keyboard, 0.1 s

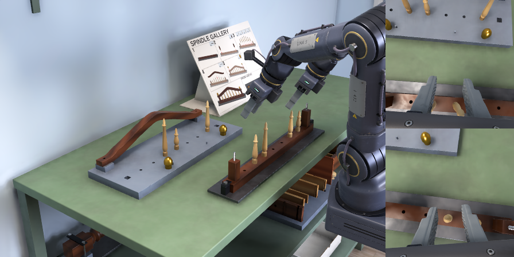R 305 574 1446, -45 86 21, 43 0 90, 33. L 157 546 1314, -39 87 31, 61 0 79, 37. Base. Camera 725, 0 42 91, 100 1 0

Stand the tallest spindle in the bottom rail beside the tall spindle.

R> a2 r6 w13 L> a23 w2
